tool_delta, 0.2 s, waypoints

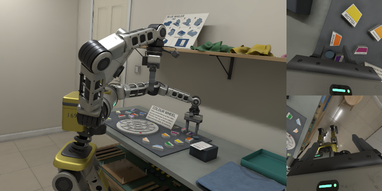R 46 147 930, 0 100 0, -3 0 -100, 110. L 369 516 1458, 0 100 0, -80 0 60, 56. Base. Camera 598, 2 20 98, 100 -9 0

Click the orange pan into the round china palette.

R500500500 L500503513 B500500500
